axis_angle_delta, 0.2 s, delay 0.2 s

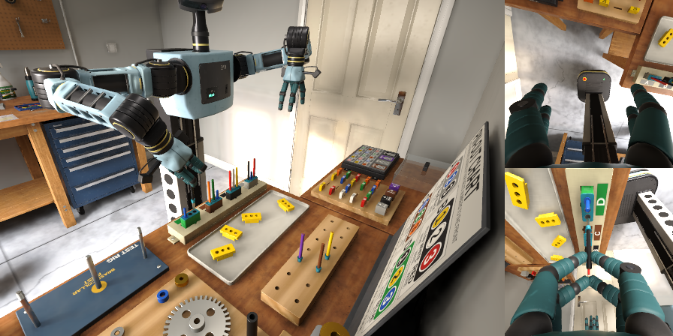R 333 -410 160, 10 56 -82, -98 18 1, 2, tips 19 -9 131, 19 9 131, -19 5 125, -19 -5 124. L 408 68 262, 0 0 -100, 0 -100 0, 112, tips 19 66 131, 19 -66 131, -19 -66 131, -19 66 131. Base. Camera 738 -850 482, -42 78 -46, 88 48 2

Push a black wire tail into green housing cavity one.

right position: 0.0 0.0 -1.3; rotation: -0.09 1.00 -0.04 0.7; gripper: 0.0; thumb: 0.0 0.7 -0.3; index: 0.0 -1.2 -0.6; middle: 0.0 -1.7 -1.1; ring: 0.0 1.7 -1.2
left position: 0.0 0.0 0.0
base: 0.0 0.0 0.0
